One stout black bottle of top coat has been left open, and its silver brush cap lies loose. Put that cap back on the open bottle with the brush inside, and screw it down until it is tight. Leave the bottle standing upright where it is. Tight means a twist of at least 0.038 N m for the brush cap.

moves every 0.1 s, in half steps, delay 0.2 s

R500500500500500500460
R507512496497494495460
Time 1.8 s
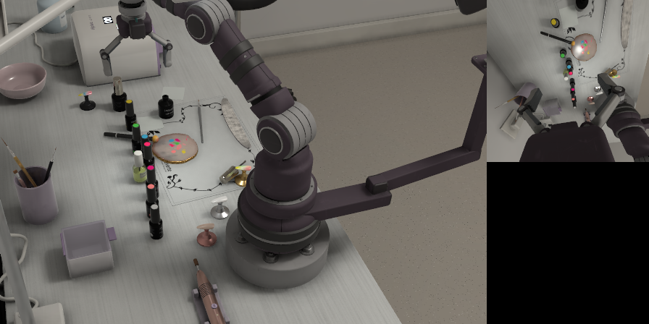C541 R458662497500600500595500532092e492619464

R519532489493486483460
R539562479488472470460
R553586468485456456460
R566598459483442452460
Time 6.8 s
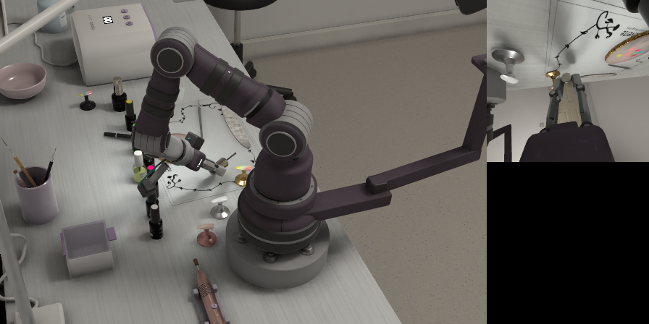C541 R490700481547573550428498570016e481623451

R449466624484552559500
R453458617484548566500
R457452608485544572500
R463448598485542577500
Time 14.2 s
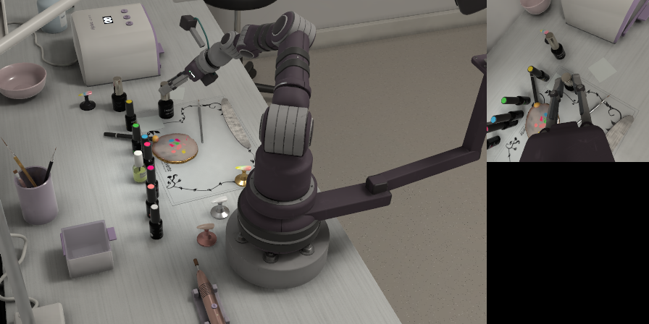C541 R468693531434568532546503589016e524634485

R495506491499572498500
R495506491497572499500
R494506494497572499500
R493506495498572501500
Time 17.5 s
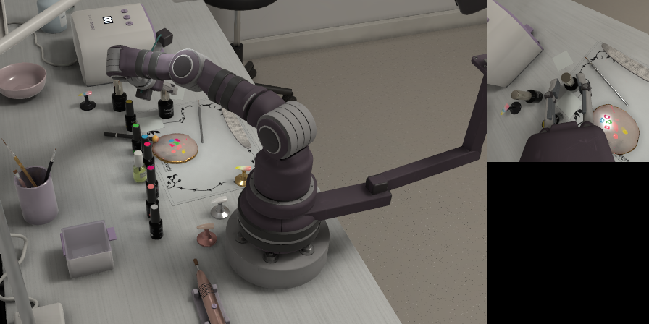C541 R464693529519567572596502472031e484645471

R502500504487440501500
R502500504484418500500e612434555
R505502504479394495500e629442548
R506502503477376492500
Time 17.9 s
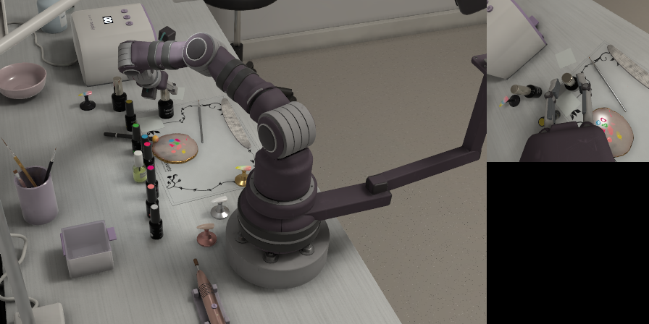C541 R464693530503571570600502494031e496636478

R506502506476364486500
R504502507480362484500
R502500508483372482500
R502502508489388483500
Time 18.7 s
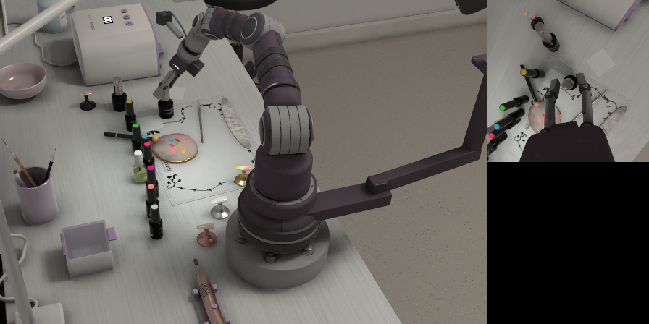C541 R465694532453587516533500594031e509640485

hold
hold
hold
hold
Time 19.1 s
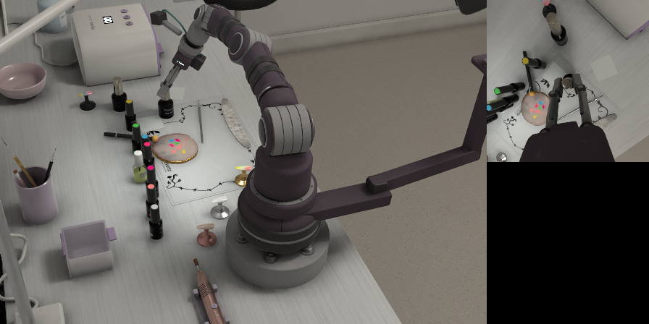C541 R466694532454588510521500598018e507643485

R500502500500502500500
R500506500500506500500
R500506500500516500500
R499506498499526498500
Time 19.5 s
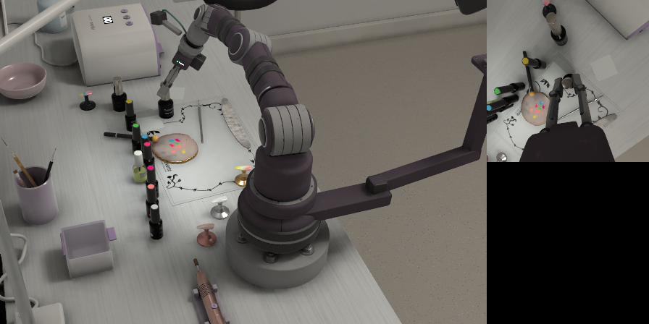C541 R466694532454588510521500598017e507643485

R499506498499546498500
R499506498499568498500
R499506498500588500500
R498506496500604500500
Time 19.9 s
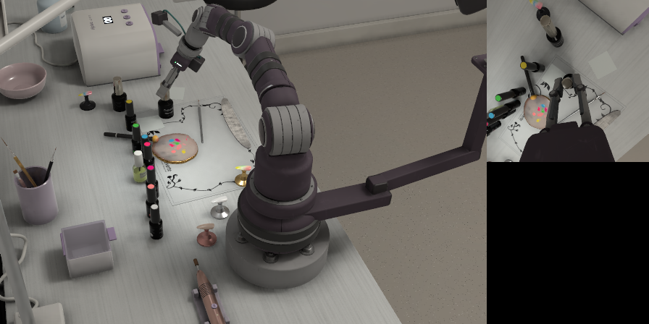C541 R465694532457588518538500593017e508637484

R498506496500612500500
R498506496500614500500
R499506498498606501500
R499508498498594501500
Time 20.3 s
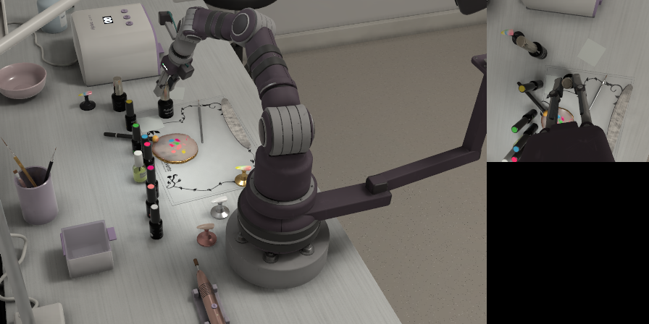C541 R465694532474588539582499557017e504633482

R499508498498576501500
R501508497500560500500
R501508497500546500500
R500508500500536500500
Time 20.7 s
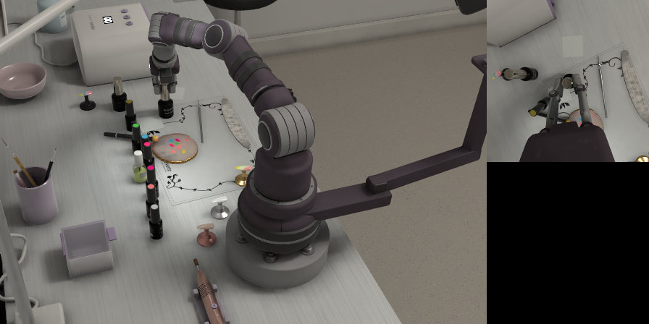C541 R465694532496588547600500509017e493639477

R500508500500530500500
R499508498500528500500
R497508499500526500500
R499508498500524500500
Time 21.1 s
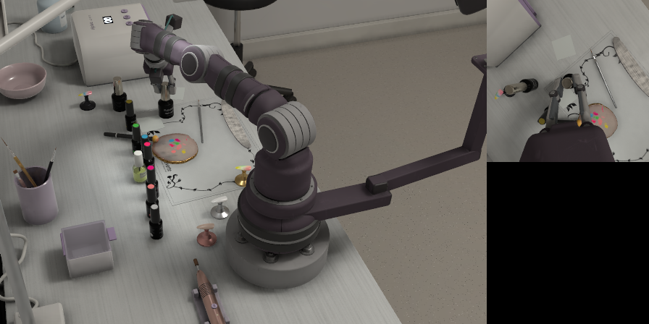C541 R465694532505588547599500488017e487647473

R500508500500522500500
R500508500498518501500
hold
hold
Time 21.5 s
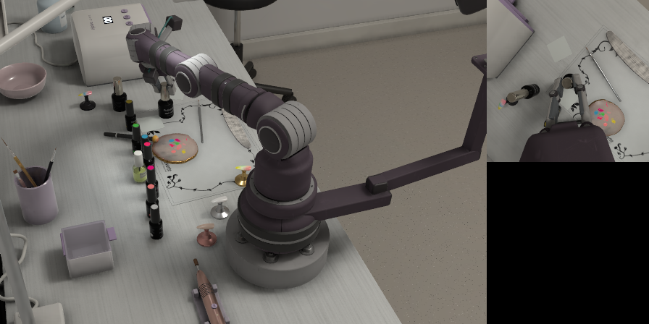C541 R465694532512588546597500475017e486650473

R502508499500502500500
hold
hold
hold
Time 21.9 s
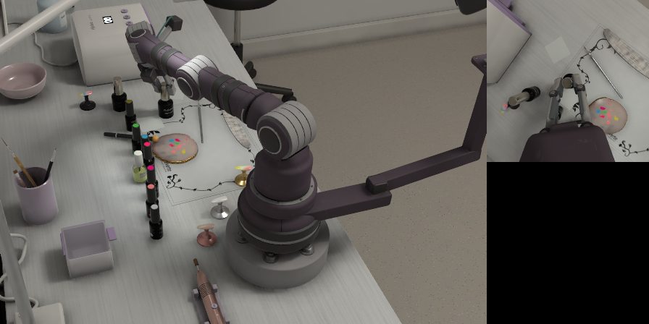C541 R465694532513588545596500472017e486650473

hold
R500500500500500500500
hold
hold
hold
R500500500500500500513
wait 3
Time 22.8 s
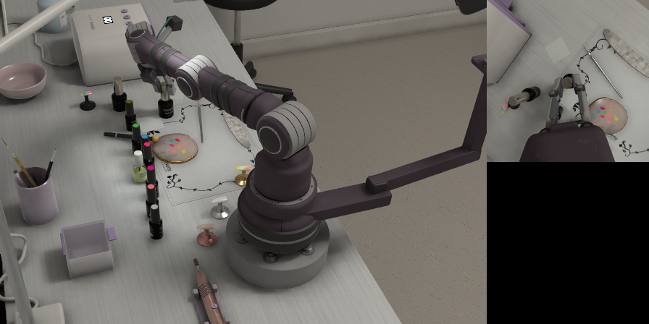C541 R465694532513588546596500471017e486650473

hold
hold
hold
hold
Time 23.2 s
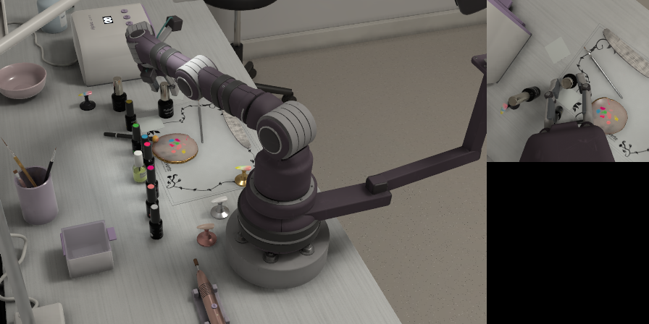C541 R465694532513588546596500471030e486650473

Re501490502
R500500500497498499500e500478500
R500500500498488501500e502454499
R503502501500476500500e507438501
R502502499500460500500
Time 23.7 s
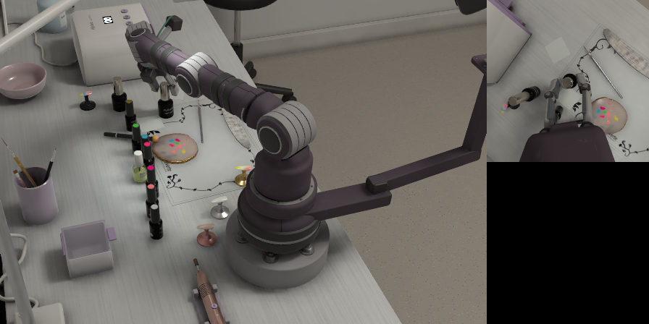C541 R465694532513588545596500473030e486647473

R502500499500442500500
R501500497500414500500
R502500499500388500500
R501500497500368500500
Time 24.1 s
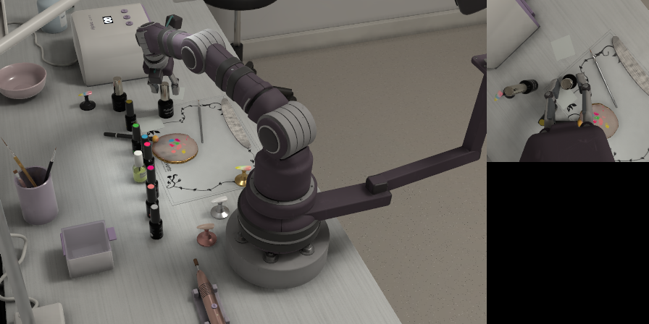C541 R465694532499588547600500502030e491635474

R502500499498360501500
R500498500499362503500
R501498502501366502500
R503500501501390502500
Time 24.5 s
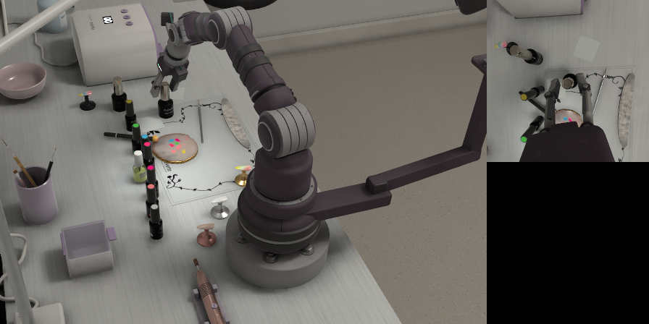C541 R465694532467589533571500571030e501631479

R505500502502418499470e527588528
R505500502502452499500e513566516
hold
hold
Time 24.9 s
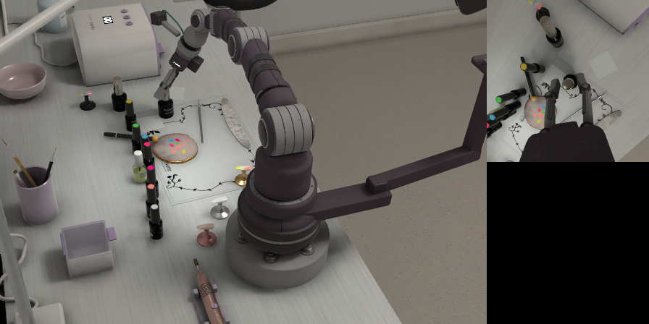C541 R465694532455588512525500597029e506644485

R500500500
hold
hold
hold
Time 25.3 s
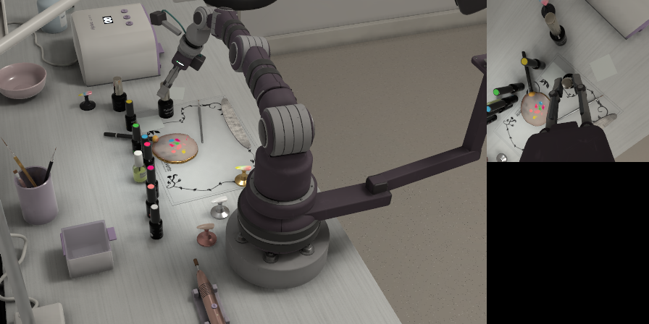C541 R466694532454588510522500598017e507646485

hold
R500502500500502500500
R500506500500506500500
R499506498500516500500
R499506498498526501500
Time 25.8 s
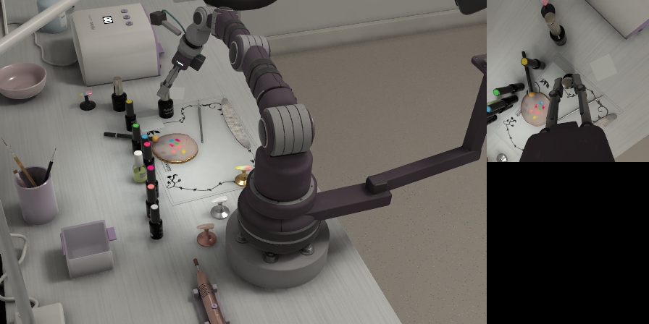C541 R466694532454588511523500597017e507645485

R499506498498544501500
R499506498498562501500
R499508498500586500500
R499508498499602498500
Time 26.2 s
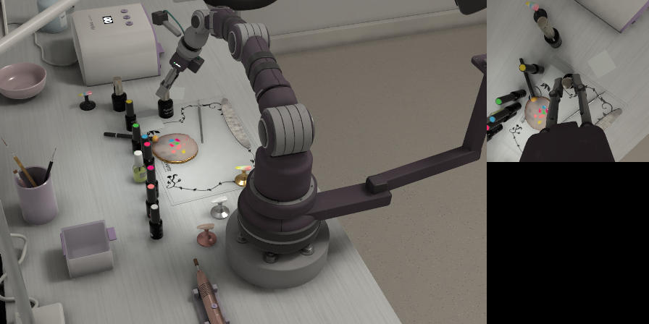C541 R465694532457588520542500591017e505637483

R500508496499614498500
R501508497500618500500
R501508497500612500500
R499508498498602501500
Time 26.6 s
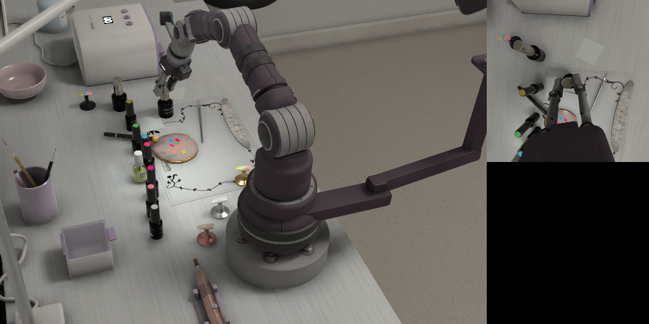C541 R465694532477588541586499550017e498630477

R499508498498584501500
R499508498498566501500
R499508498500550500500
R499508498500540500500
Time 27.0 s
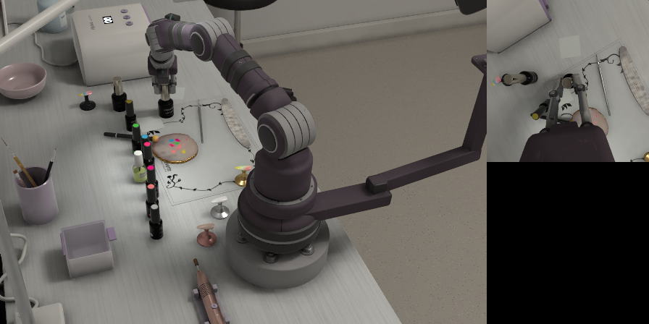C541 R465694532499588547600500502017e490635474

R500508500500534500500
R500508500498530501500
R500508500498524501500
R500508500500518500500
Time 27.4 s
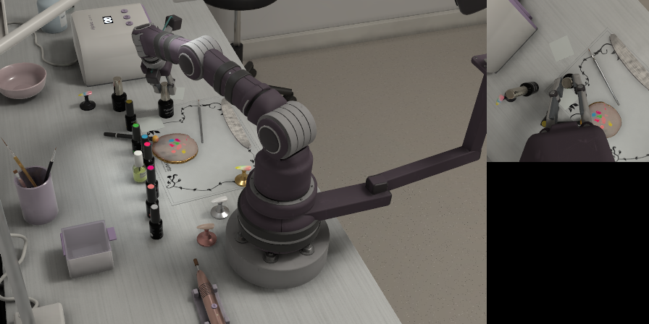C541 R465694532509588546598500480017e487643473

R499508498500512500500
hold
hold
hold
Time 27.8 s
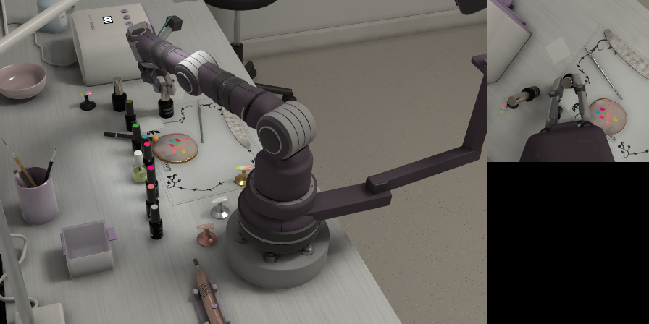C541 R465694532513588546596500472017e486648473

hold
R500500500500500500500
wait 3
R500500500500500500513
hold
hold
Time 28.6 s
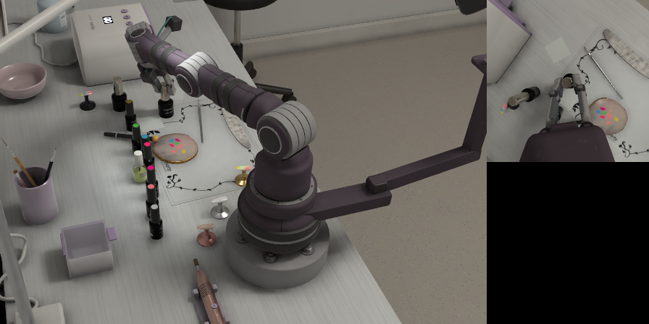C541 R465694532514588546596500472017e486648473

hold
hold
hold
R500500500500498500500
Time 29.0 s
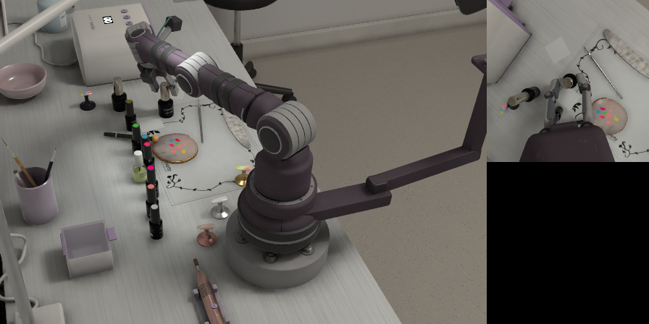C541 R465694532514588546596500472030e486648473

R501502502498486501500
R503502501498470501500
R504502500498446501500
R502500499499422498500
R499498498502394499500
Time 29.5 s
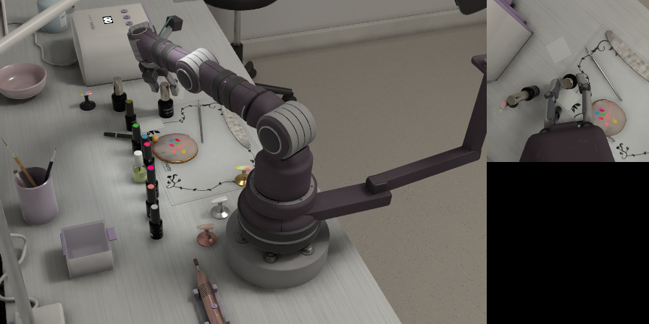C541 R465695532509588546598500481030e488642474

R498498496500374500500
R501498497499362503500
R501498497499360503500
R503498501501366502500
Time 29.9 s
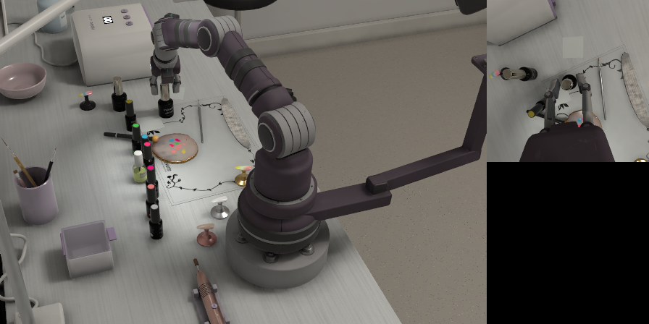C541 R465695532482589543592499539030e499630478

R503500501501380502500
R504500503502410499500
R505502502502440499469
R503500501500468500500
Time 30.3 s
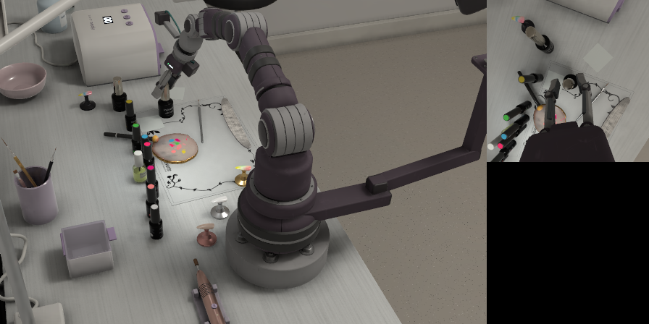C541 R465694532457588519541500591030e506639484

hold
R500500500
hold
hold
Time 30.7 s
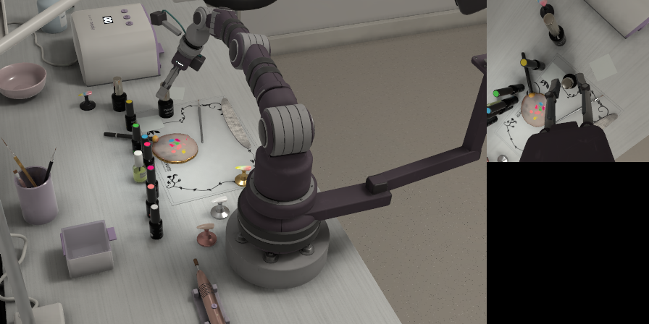C541 R465694532454588510522500597023e507645485

hold
hold
hold
R500504500500504500500
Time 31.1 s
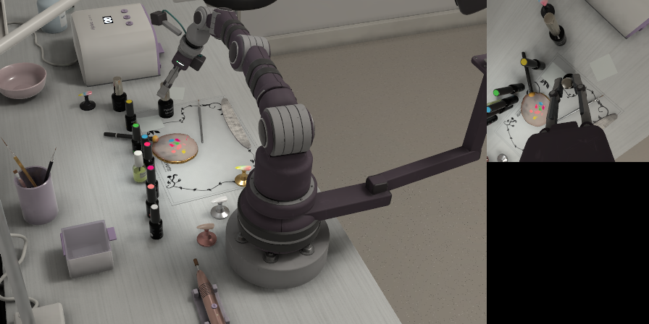C541 R466694532454588510522500597017e507646485

R500506500500508500500
R500506500500514500500
R500506500502522499500
R499506498502534499500
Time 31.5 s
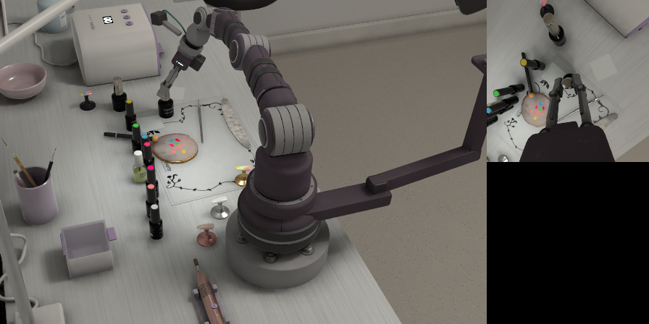C541 R466694532454588511525500597017e507644485

R499506498500546500500
R499506498499560498500e491452484
R499506498499574498500e485458481
R500508496499590498500
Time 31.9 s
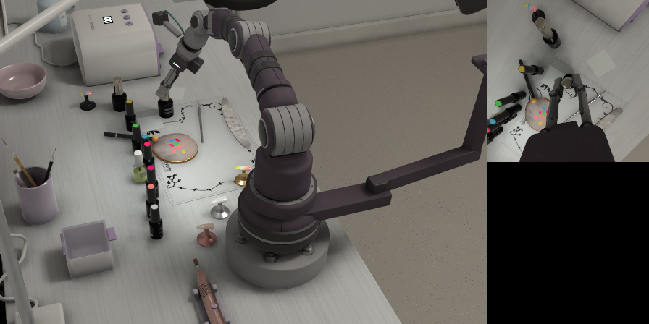C541 R465694532457588521543500590017e506635483

R500508496499604498500
R500508496498612501500
R501508497498610501500
R499508498498600501500
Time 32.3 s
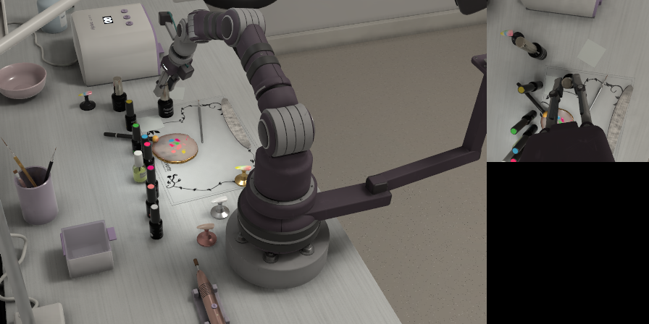C541 R465694532473588539582499557017e501631479

R499508498499588498500
R502508499499572498500
R502508499500558500500
R502508499500546500500
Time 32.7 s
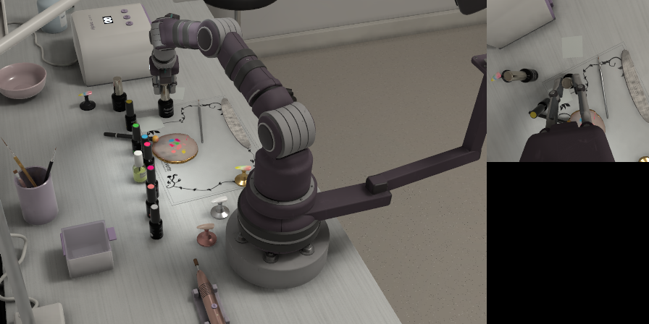C541 R465695532498588547600500506017e491638475

R499508498500538500500
R499508498500528500500
R499508498500520500500
hold
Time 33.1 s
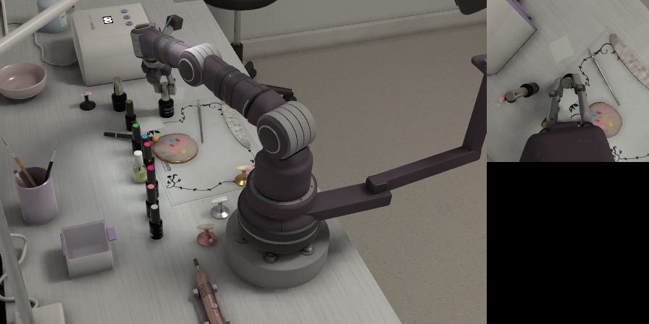C541 R465695532510588546598500479017e486648473

hold
hold
hold
R500500500500500500500
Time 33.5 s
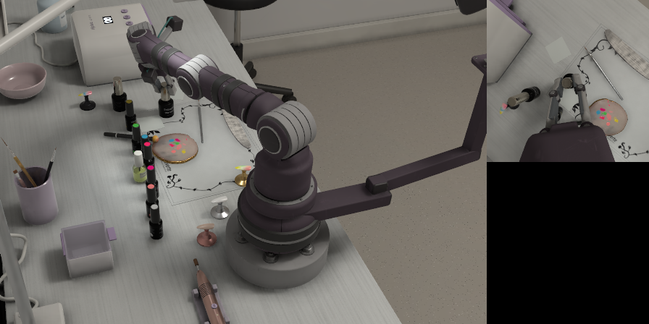C541 R465695532513588545596500473017e487650473

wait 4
R500500500500500500513
hold
hold
hold
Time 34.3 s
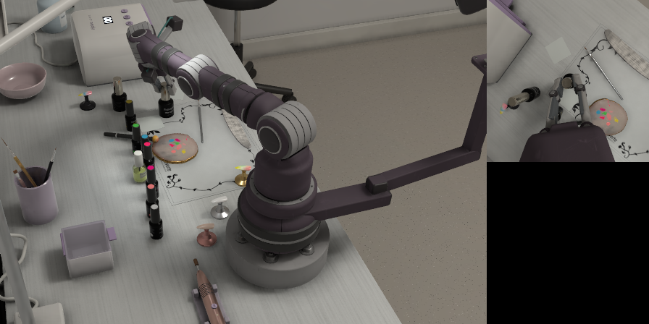C541 R465694532513588545596500473020e487650473

hold
hold
R500500500500494500500
R500502500500484500500
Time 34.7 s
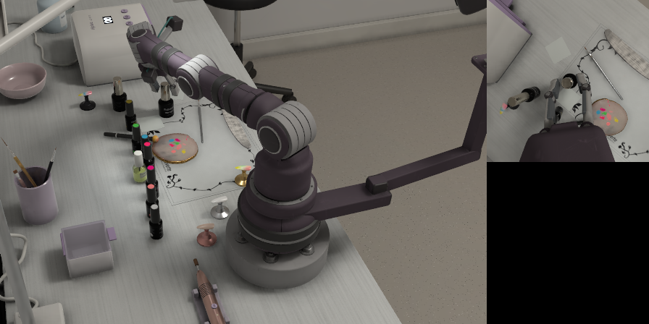C541 R465694532513588545596500473030e487650473

R503502501500472500500
R504502500499456498500
R504500498499436498500
R499496498501412497500
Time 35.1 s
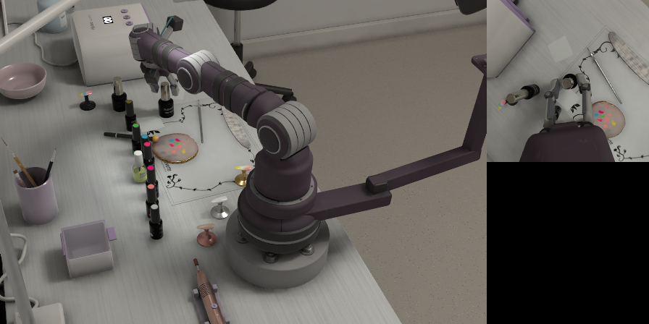C541 R465695533506588546599501485030e488645474

R496494497503390501500
R496496497501374502500
R501500497499364503500
R502500499498364501500
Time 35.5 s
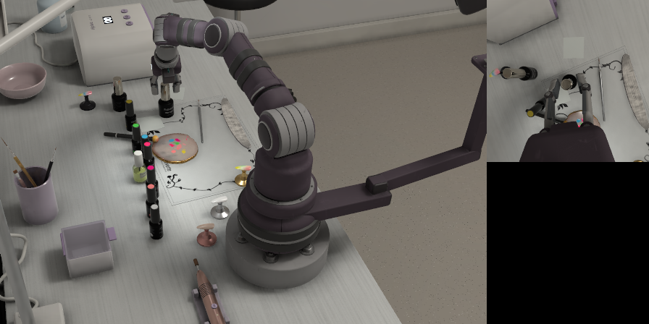C541 R465695533481588543592500540030e501633480

R503500501500372500500
R503500501502396499500
R503500501503424501469
R503502501500456500500
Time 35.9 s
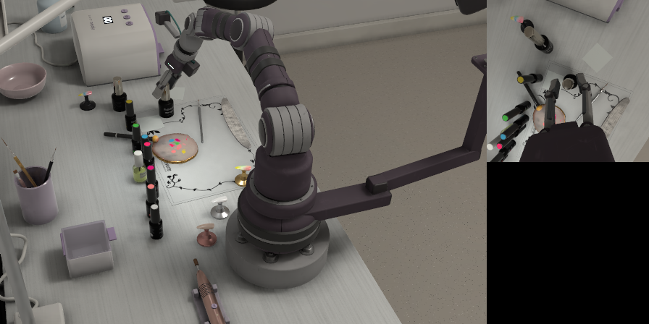C541 R465694533457588519542500591030e507638484

R502502499500480500500
hold
R500500500
hold
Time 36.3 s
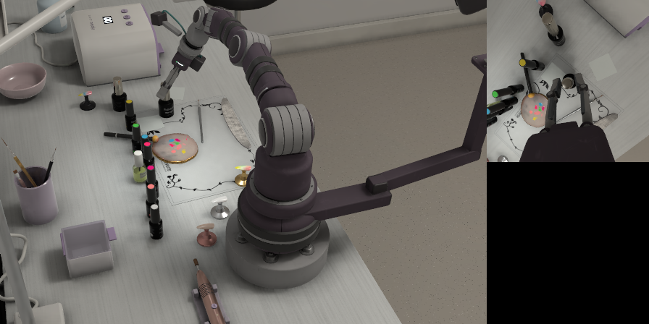C541 R466695533454588511523500597018e507643485

hold
hold
hold
R500502500500504500500
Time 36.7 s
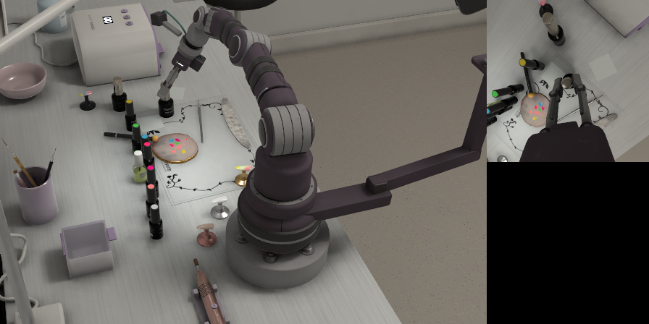C541 R466695533455588511524500597017e507644485

R500504500500508500500
R500506500500516500500
R500506500500524500500
R499506498500542500500
R499506498500558500500
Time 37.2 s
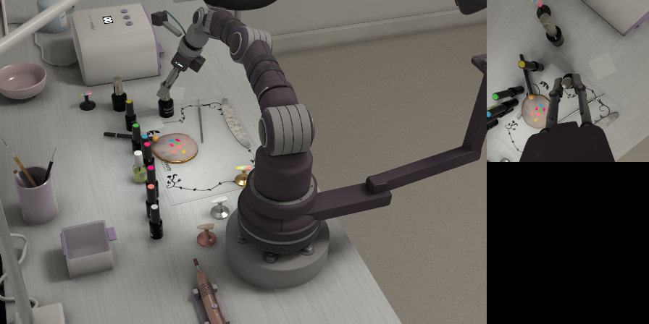C541 R466695533455588514531500595017e507641485

R499506498500578500500
R499506498500594500500
R498506496499608498500
R498506496499614498500
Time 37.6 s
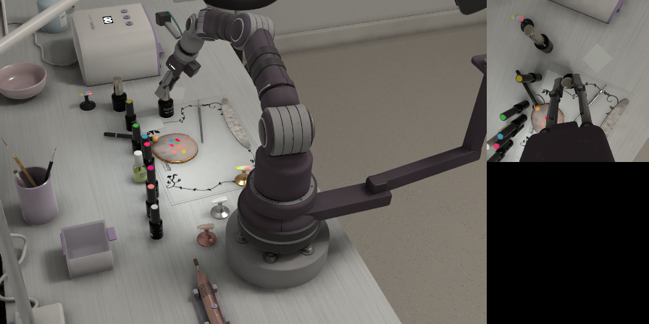C541 R465695533464588531565500576017e506633482

R498506496498610501500
R499506498498600501500
R501506497500584500500
R502506499500570500500
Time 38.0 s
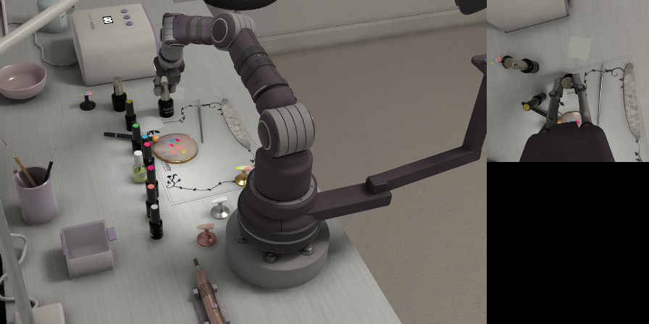C541 R465695532489588546597500525017e497634479

R502506499500554500500
R500506500500542500500
R499506498500534500500
R497506499500528500500
